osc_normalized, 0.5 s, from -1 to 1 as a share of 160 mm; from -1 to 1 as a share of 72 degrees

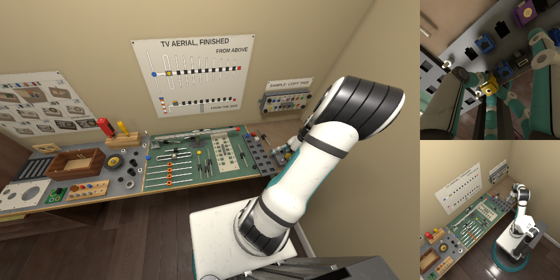R 362 -379 71, 1 4 -100, -100 7 -1, 18, tips 0 -19 145, 90 -29 145, 7 15 144, -7 14 144, -90 -29 145. Base. Camera 16 167 758, 63 -14 -77, -23 -97 0

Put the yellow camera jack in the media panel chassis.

[-0.001, 0.001, -0.167, 0.005, -0.005, -0.002, 0.74, 0.000, 0.002, -0.007, 0.000, 0.000, 0.000, 0.007, 0.005, 0.006, -0.011, 0.003, 0.007, 0.000, 0.000, 0.000, 0.000, 0.000, 0.000]
